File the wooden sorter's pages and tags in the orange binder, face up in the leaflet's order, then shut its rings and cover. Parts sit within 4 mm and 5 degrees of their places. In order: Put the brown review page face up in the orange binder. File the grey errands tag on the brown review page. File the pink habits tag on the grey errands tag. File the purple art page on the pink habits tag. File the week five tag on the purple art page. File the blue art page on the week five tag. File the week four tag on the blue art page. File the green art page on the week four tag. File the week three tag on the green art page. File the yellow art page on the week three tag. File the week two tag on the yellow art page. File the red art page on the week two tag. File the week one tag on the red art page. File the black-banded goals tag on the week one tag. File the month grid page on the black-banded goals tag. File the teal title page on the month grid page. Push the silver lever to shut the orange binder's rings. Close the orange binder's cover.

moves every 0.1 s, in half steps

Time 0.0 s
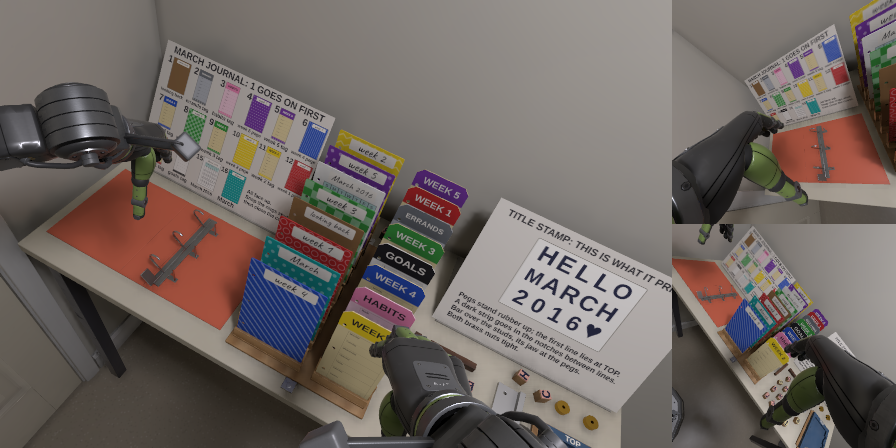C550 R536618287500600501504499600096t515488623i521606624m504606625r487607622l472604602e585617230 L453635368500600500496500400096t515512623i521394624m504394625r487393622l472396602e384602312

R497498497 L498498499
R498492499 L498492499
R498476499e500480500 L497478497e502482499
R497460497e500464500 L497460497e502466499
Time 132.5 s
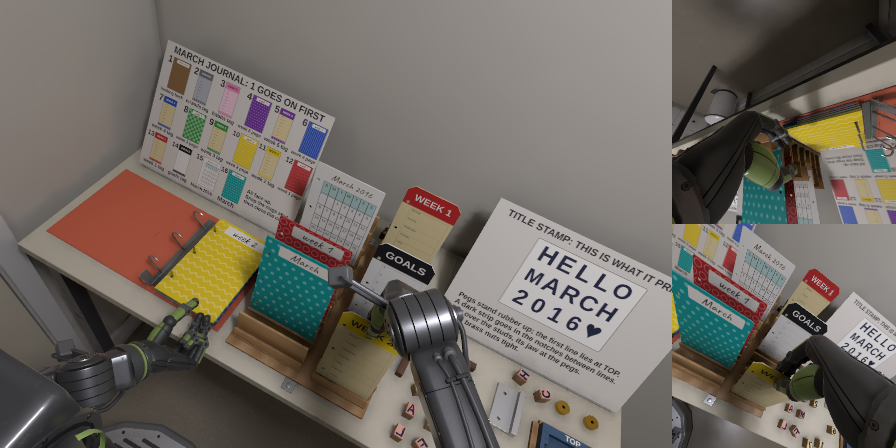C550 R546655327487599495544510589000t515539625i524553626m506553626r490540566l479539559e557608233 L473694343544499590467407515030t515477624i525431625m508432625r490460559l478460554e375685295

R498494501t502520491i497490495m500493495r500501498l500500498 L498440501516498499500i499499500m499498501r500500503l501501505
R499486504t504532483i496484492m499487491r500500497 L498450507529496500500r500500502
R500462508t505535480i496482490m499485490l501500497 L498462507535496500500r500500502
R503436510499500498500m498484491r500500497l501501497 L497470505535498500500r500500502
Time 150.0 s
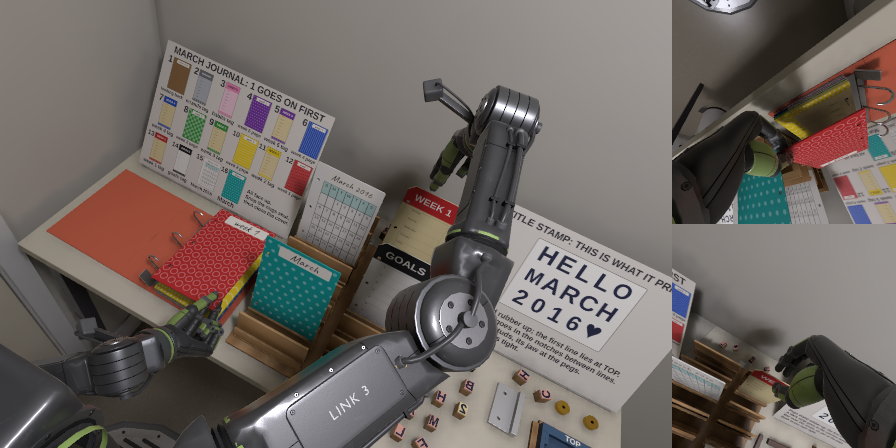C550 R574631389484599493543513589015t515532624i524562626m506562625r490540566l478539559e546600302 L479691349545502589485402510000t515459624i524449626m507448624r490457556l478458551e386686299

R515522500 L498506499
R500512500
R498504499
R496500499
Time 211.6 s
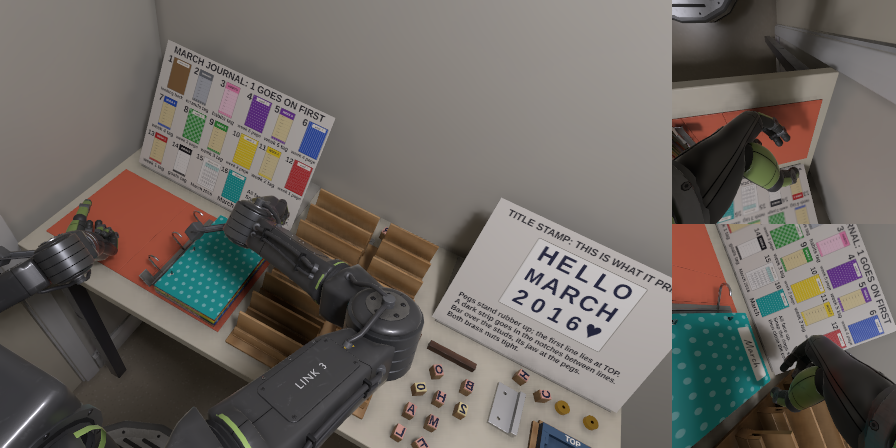C550 R500689393529595508491494599014t515526625i515567625m506543574r490540566l479539560e537623309 L411694391481510598499400510042t515482624i524425625m506424626r490459566l479461559e364684309

R412464490487502514500t500499500i499500500
R401488489486504515500t501512497i502487497m500500498r500500498l500500499
R397500488486504515500t500501500i500499500m500501500r500500499l500499500e447506540
R394502487484502517500t501511497i501490497m500500499r500500498l500500499e445506539
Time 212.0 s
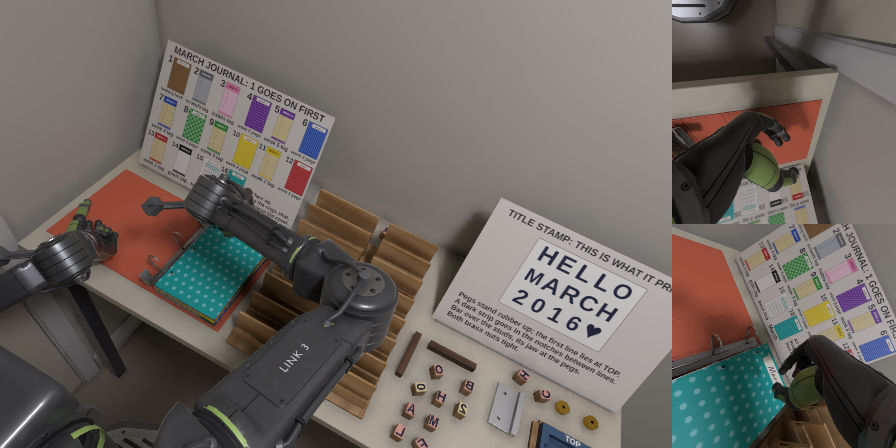C550 R479685391519598498493503600004t516533623i516559624m506544573r490540565l479539559e529622317 L411694391481510598499400510042t515482624i524425625m506424626r490459566l479461559e364684309

R394500487486502517500t500496501i499505501m500500501r500500501l500500501e444508535
R396500485486502517500t500497501i499504501
R398502486486502517500
R405508488488504516500
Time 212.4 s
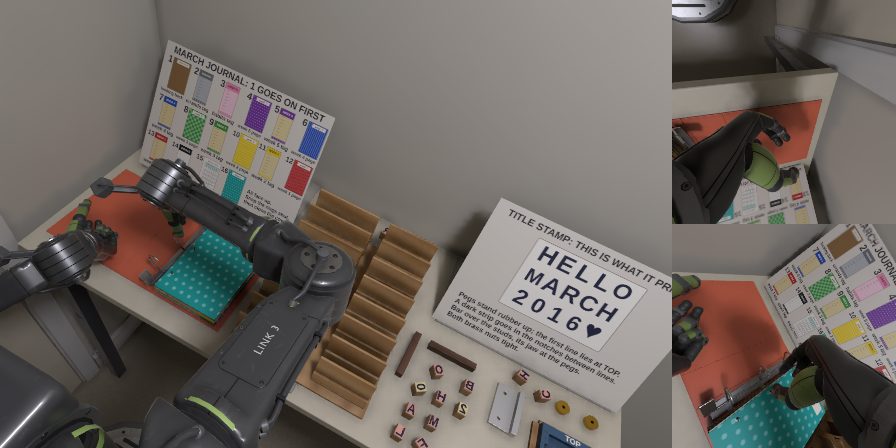C550 R456686388506599487493513599009t515530624i515564625m506544574r490540566l479539560e516625325 L411694391481510598499400510042t515482624i524425625m506424626r490459566l479461559e364684309

R437520491491502511500
R471528494
R493520496
hold
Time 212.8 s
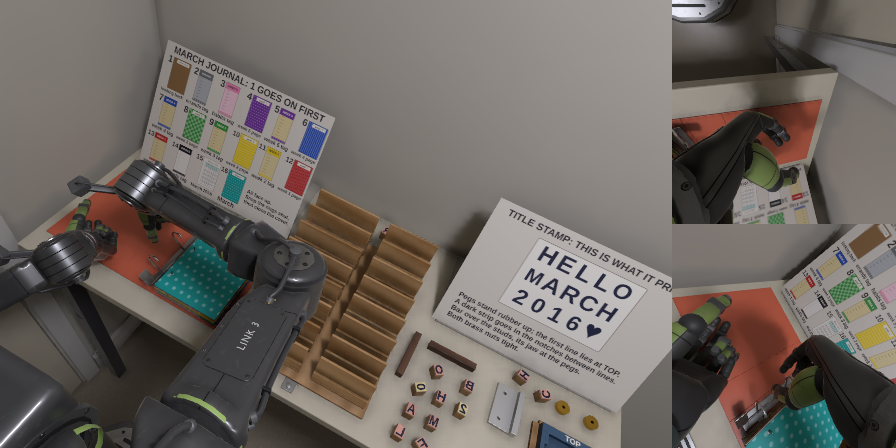C550 R446691387501599483494517598010t515529624i515564625m506544574r490540566l479539560e509629326 L411694391481510598499400510042t515482624i524425625m506424626r490459566l479461559e364684309

hold
hold
R506504500 L497506497
R512512505502502499500 L494514495
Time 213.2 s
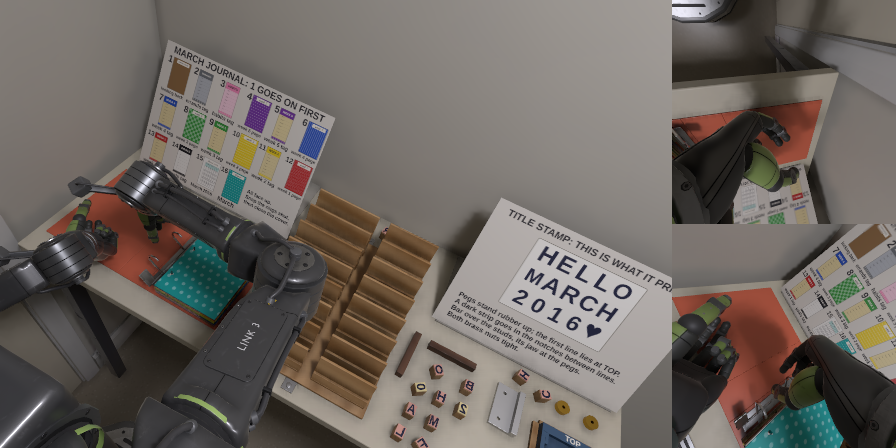C550 R447692387501599483493517598010t515529624i515564625m506544574r490540566l479539560e509629326 L410694391481510598499400510042t515482624i524425625m506424626r490459566l479461559e364684309

R509524504 L497516497
R504532499 L499512498
R503528497 L501506498
R505520496e501504498 L501504496
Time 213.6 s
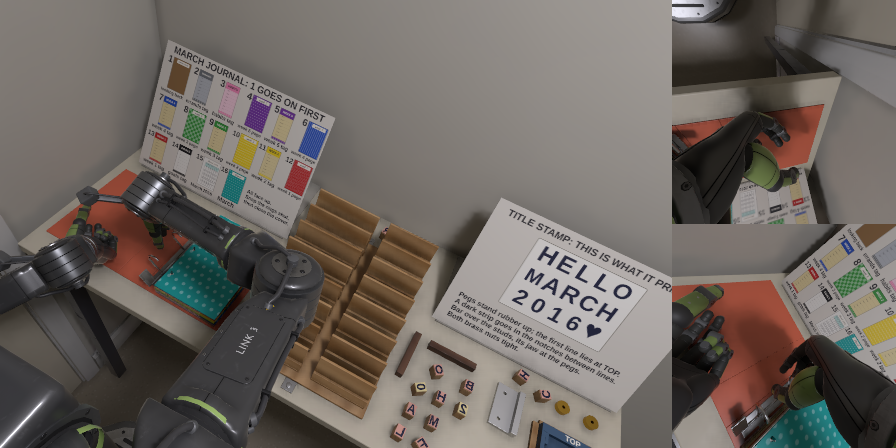C550 R448698388501599484494516598010t515529624i515564625m506544574r490540566l479539560e509633325 L410697391481510598499400510041t515482624i524425625m506426625r490459566l479461559e363684308

R511508495
R516500491 L499502498
R518496489 Lm500496500
R520496490
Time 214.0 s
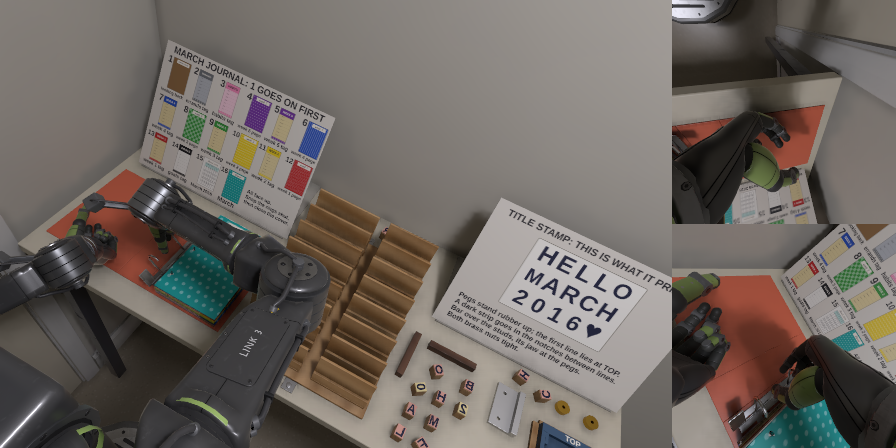C550 R451699387501599484494516599010t515529624i515564625m506544574r490540566l479539560e511633324 L410697391481510598498401510040t515482624i524425625m506428625r490459566l479461559e363684308

R518496491 Lm500495500
R520496490
R519498492 Lm501494500
R511494495 L501500496
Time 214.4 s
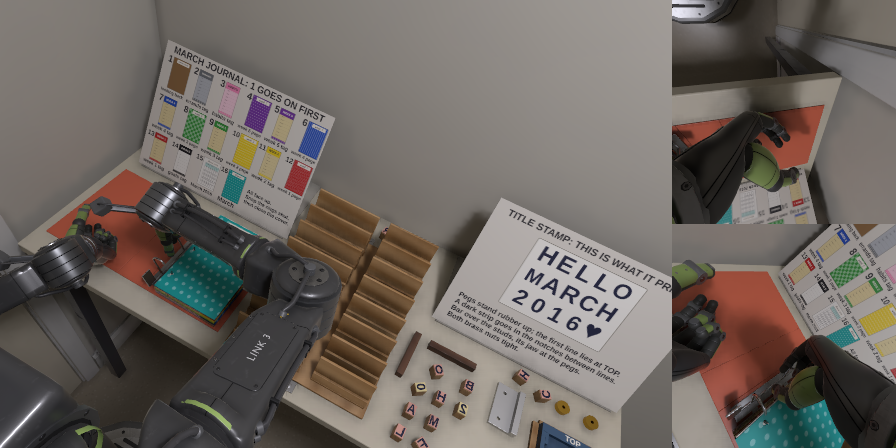C550 R454699385501599484494516599010t515529624i515565625m506544574r490540566l479539560e515632323 L410697391481510598498401510041t515482624i524425625m506427625r490459566l479461559e363684308

R503470497 L500492485501502502500m501494500
R499446496500502500500 L498486473501506502500
R496450487500514500500 L494488458500512500500
R497468476500526500500e501486504 L492496444500516500500m499502500e454486470
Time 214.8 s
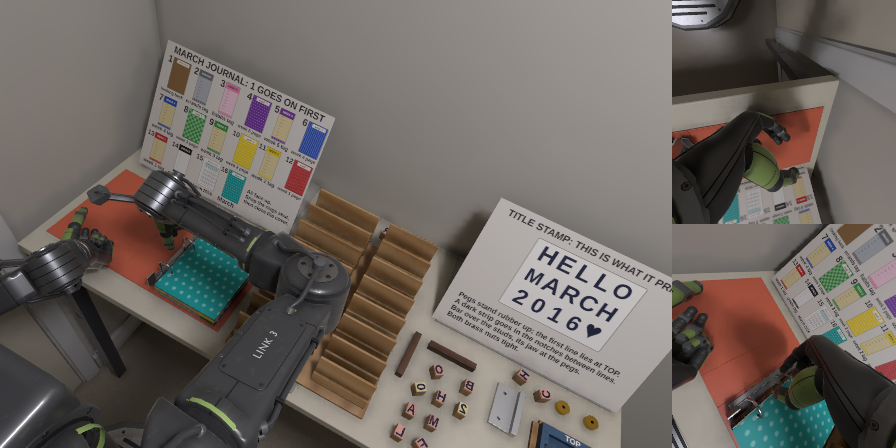C550 R454691384500599484499516599010t515529624i515565625m506544574r490540566l479539560e517629323 L410696386485511598499401511043t515482624i524425625m507421625r490459566l479461559e359683304

R498484471500530500500e499494502 L493502440500516500500m499503500e449482467
R500492471500532500500 L494504443500516500500m500503500e453480468
R500496471498532501500 L495502454498512501500m500502500e463482473
R500496471498532501500 L498502465498510501500
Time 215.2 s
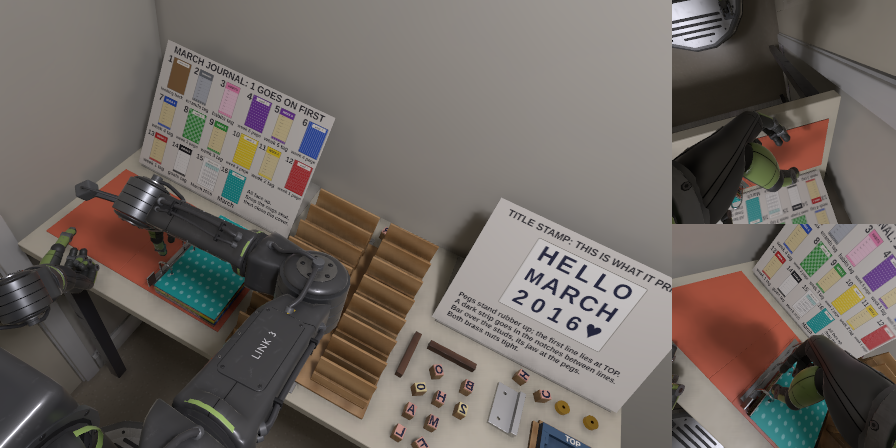C550 R454689379496599485519516597010t515529624i515565625m506544574r490540566l479539560e517629323 L408696375496511599500401511042t515482624i524425625m506424625r490459566l479461559e349679298

R499496469500532500500
R498498471500530500500 L500498494
R498506480500522500500
R498514486500512500500
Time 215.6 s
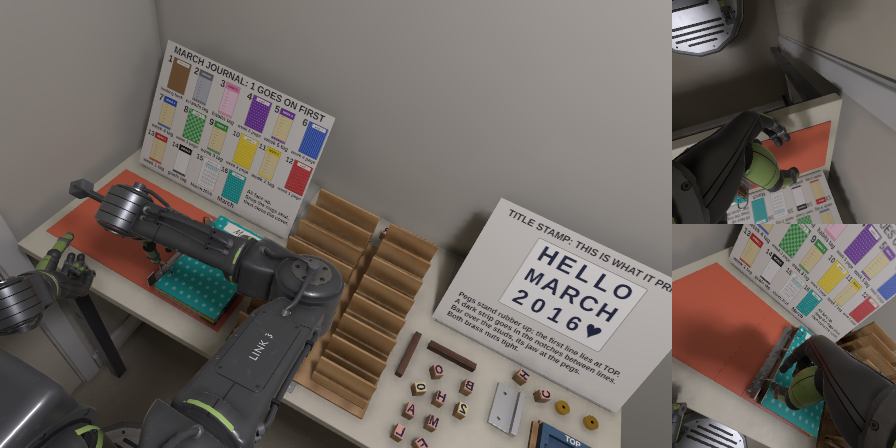C550 R453689373492599486542516589010t515529624i515565625m506544574r490540566l479539560e515631323 L408697372499512599501401512042t515482624i524425625m506425625r490459566l479461559e347678297

R500510492
R501502496500502500500 L501498498
hold
R501498498
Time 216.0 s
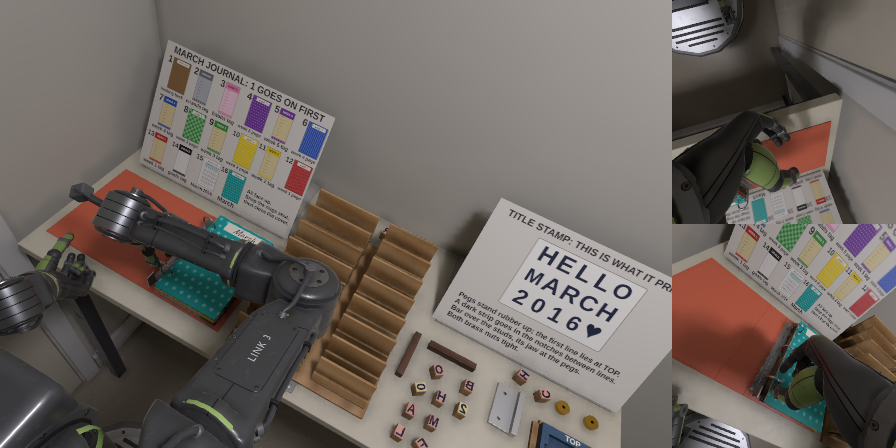C550 R453691372492599486544516588010t515529624i515565625m506544574r490540566l479539560e514633323 L408697372499512599501401512042t515482624i524425625m506425625r490459566l479461559e347678297

hold
hold
hold
R504498499
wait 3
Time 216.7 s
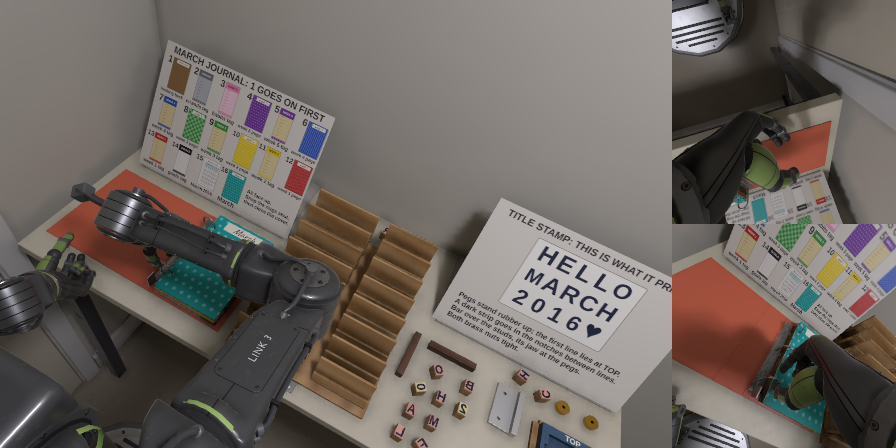C550 R453691372492599486544516588010t515529624i515565625m506544574r490540566l479539560e515633323 L408697372499512599501401512042t515482624i524425625m506425625r490459566l479461559e347678297

R499510496499500498500t499506500i500496500
R499522496
R499526496499498498500t500506500i501496500
R501524498t500505500i500495500
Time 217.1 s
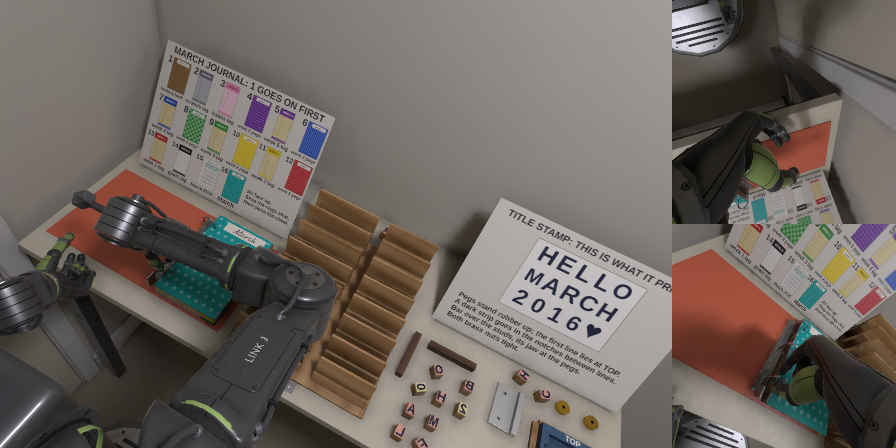C550 R453696372494599485544516588002t515535624i516561625m506544574r490540566l479539560e514635322 L408697372499512599501401512042t515482624i524425625m506425625r490459566l479461559e347678297

R501516496500502500500t500504500i500496500
R501508496500504500500t500505500i500496500
R499502496500506500500t500505500i500495500e497498503
R499498496500506500500t500505500
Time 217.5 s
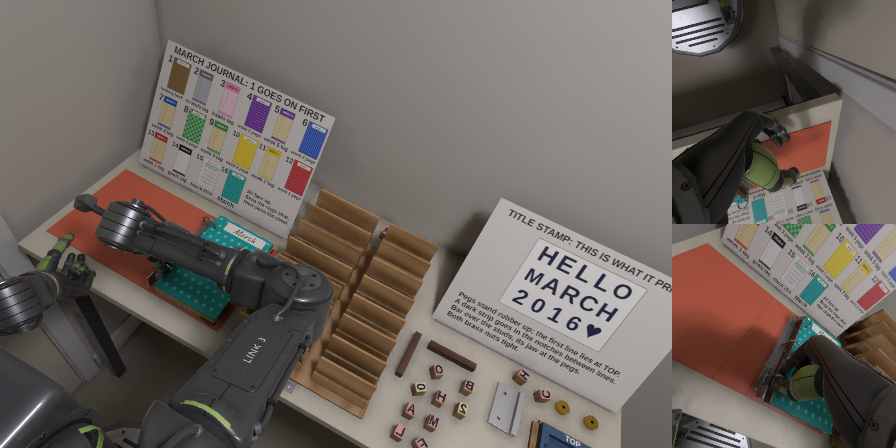C550 R453698372493599485547516587000t515541625i516555626m506544574r490540566l479539560e513636322 L408697372499512599501401512042t515482624i524425625m506425625r490459566l479461559e347678297

Ri501495500
Rt501505498i501495498l500500499
Rt501508497i501492497m500500497r500500497l501500497
R501496498t501505498i501496498
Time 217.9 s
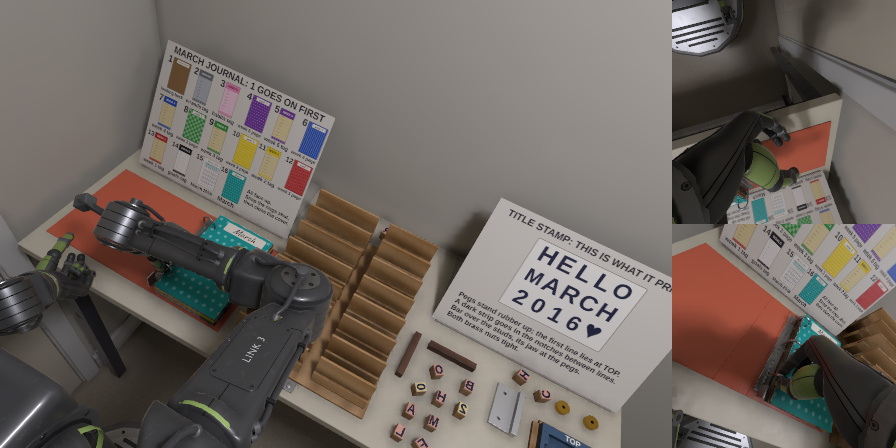C550 R453698372493599485548516586000t515542624i516553625m506544574r490540566l479539559e512636322 L408697372499512599501401512042t515482624i524425625m506425625r490459566l479461559e347678297

R502490499t501506499i501496499m500500497r500500497l501500497
R502484501m500500497r500500497l500500498
R506476505m500500497r500501498l500501498
R506468507t502519492i503484493
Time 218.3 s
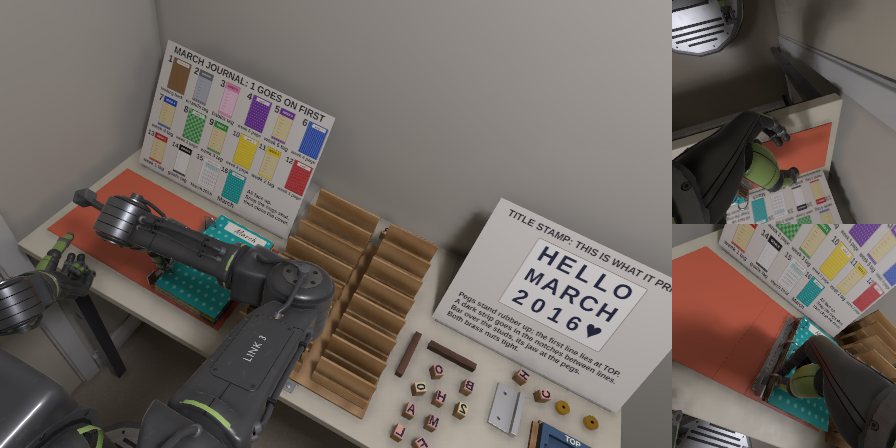C550 R453695372493599485548517586000t516541625i517554626m506544569r490540562l479540556e513635323 L408697372499512599501401512042t515482624i524425625m506425625r490459566l479461559e347678297

R504464507t503532484i506470484m500500498r500501498l500501499
R504464505t504537479i505464477m500500497r500501497l500501498
R501470504t503534480i501464477
R501480502i506468479m500500497r499501497l500501498
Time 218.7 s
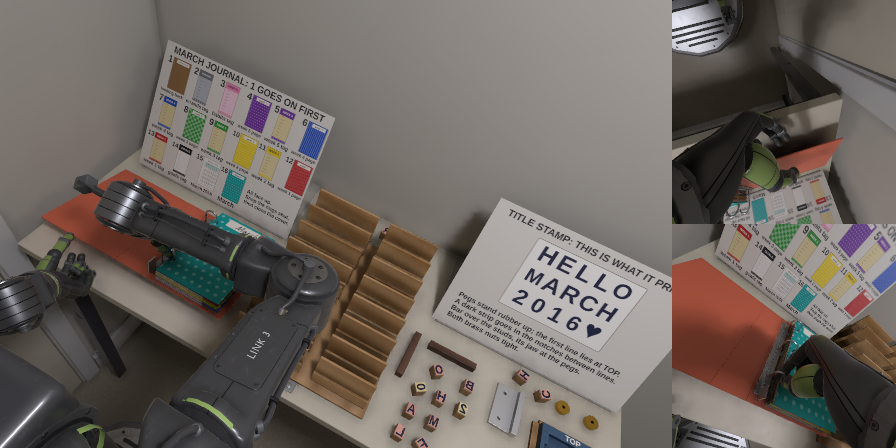C550 R454689374493599485548516586000t511549622i518548624m506544566r491541559l479541554e514632324 L408697372499512599501401512042t515482624i524425625m506425625r490459566l479461559e347678296

R499490498t510530482i506470481m500500497l500501498
Rr499501498
Rt510529482m500501498l500500498
Rr500501499
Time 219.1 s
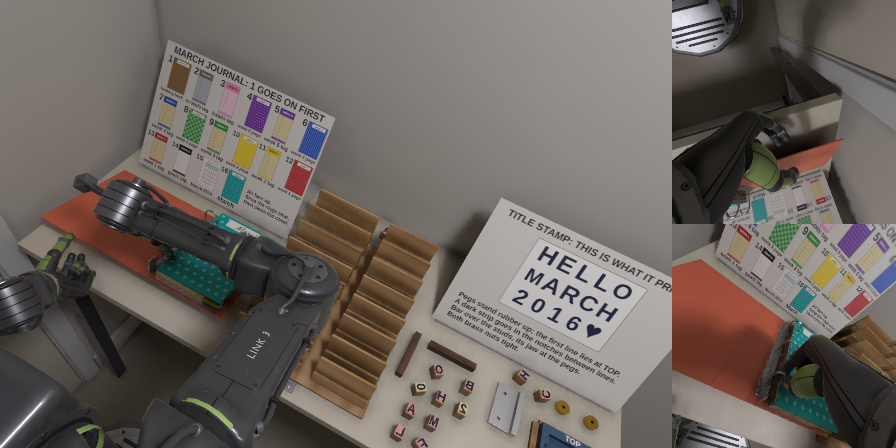C550 R454688374493599485548517586000t509550621i518548624m506545564r490542557l478542551e514631324 L408697372499512599501401512042t515482624i524425625m506425625r490459566l479461559e347678296

Rr500501499
Rt511529483
hold
hold
hold
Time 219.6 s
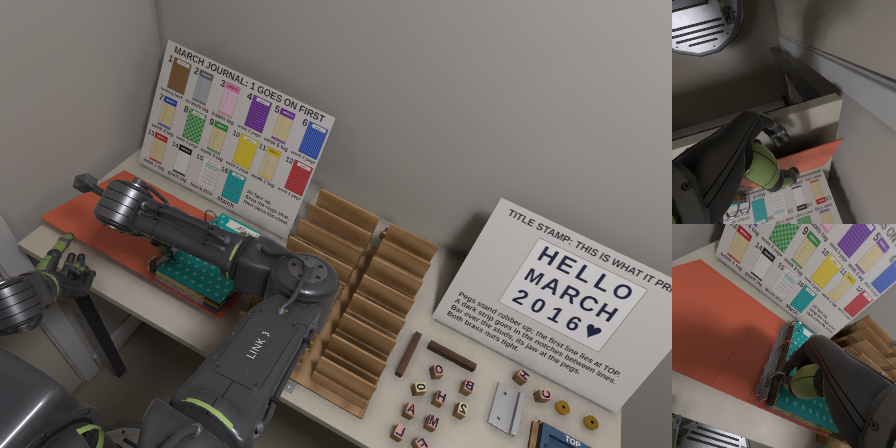C550 R454689374493599485548517586000t509549621i518548624m506545563r490543556l478542551e514631324 L408697372499512599501401512042t515482624i524425625m506425625r490459566l479461559e347678296

L506496507
L511494518
R499494498 L513494523
L514496525
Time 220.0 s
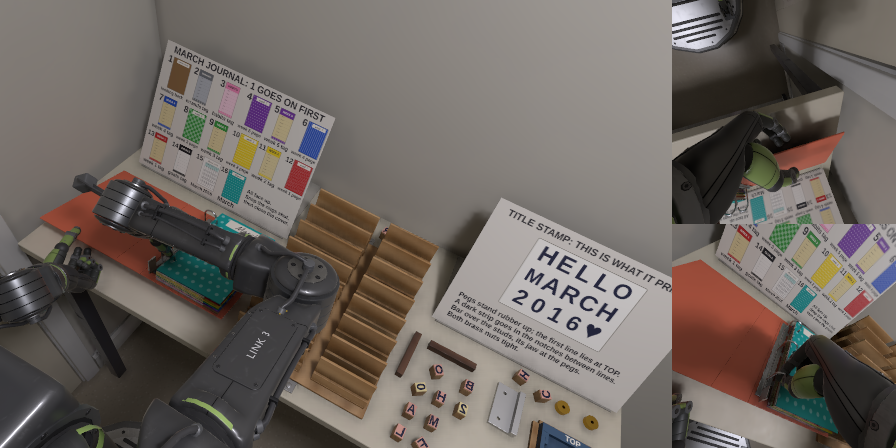C550 R454688374493599485548517586000t509549621i518548624m506545563r490543556l478542551e513631324 L410696376499512599501401512042t515482624i524425625m506425625r490459566l479461559e350679299

L513496523
R501496496 L512498519
R498504494 L507498510
R497514490 L502496501502502499500
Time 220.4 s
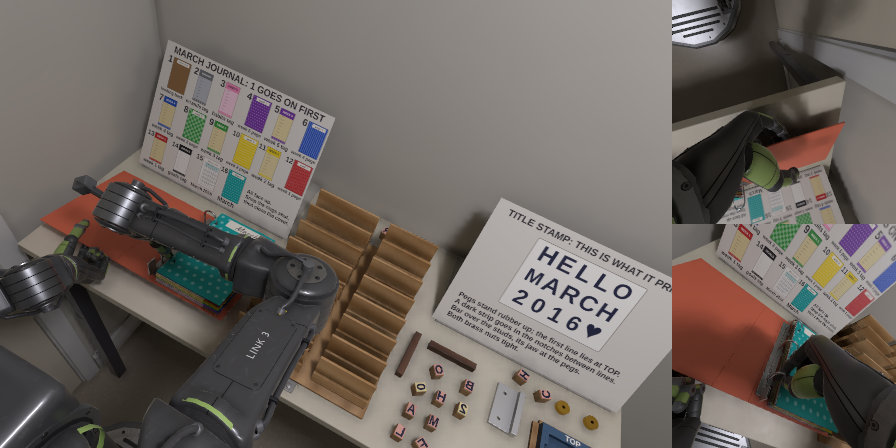C550 R454690373493599485548517586000t509549621i518548624m506545563r490543556l478542551e513632324 L412696380499512599501401512042t515482624i524425625m506424625r490459566l479461559e353681302

R497520490i506471482
R497522488e499510496
R497524490e497510497
R497524490e497510497 Lm500502500
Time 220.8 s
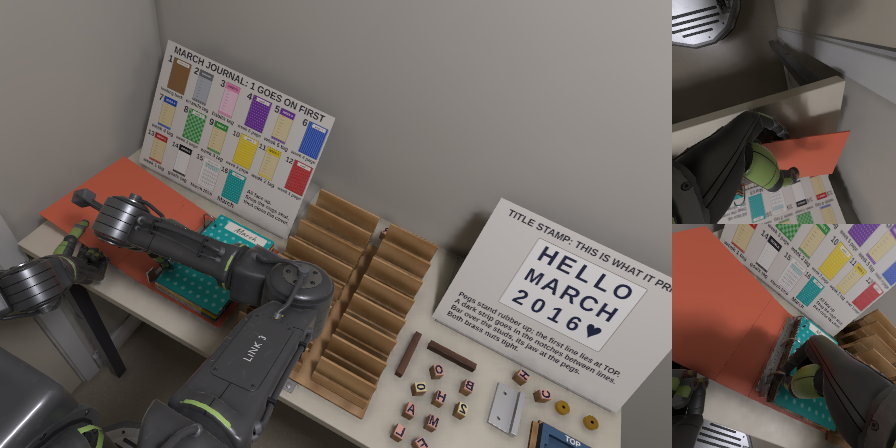C550 R453695372493599485548516586000t509549621i518547624m506545563r490543556l478542551e513635323 L412696380500512599501401512043t515482624i524425625m506423626r490459566l479461559e353680302

R498516492e499510496 Lm500503499
R498508494e499506498
Re500502500
Lm500503500
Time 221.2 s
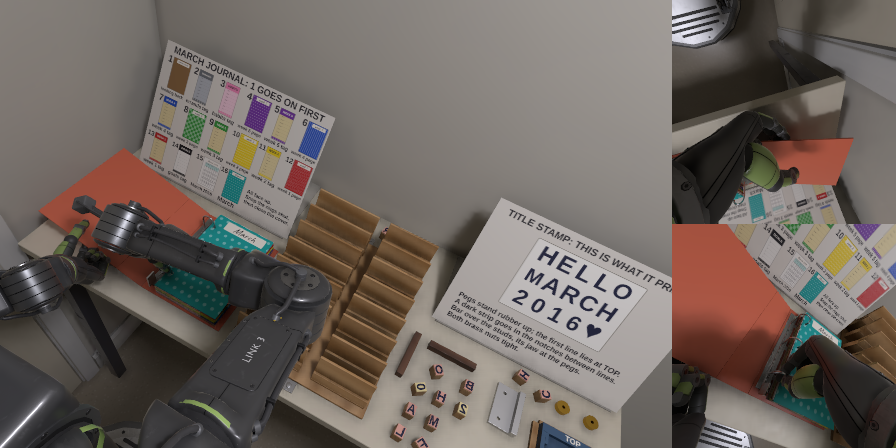C550 R453698371493599485548516586000t509549621i518548624m506545563r490543556l478542551e512636322 L412696380500512599501401512042t515482624i524425625m506424625r490459566l479461559e353681302

Lm500503500
hold
R501498498t508523488i504478487
Rt503508497i501492497
Rt500499500i500501500
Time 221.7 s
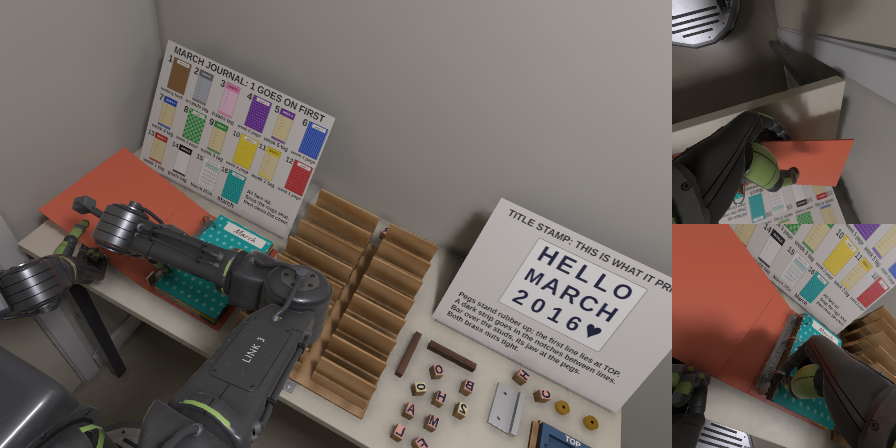C550 R453698371493599485548516586000t508548622i517549624m506545563r490543556l478542551e512636322 L412696380500512599500401512042t515482624i524425625m506425625r490459566l479461559e353681302

Rt501497500i500503500
Rt501496500i500504500
Rt504486502i498514501m500498503r500498503l500499504
Rt506484502i498513501m500499503r500498506l500499503
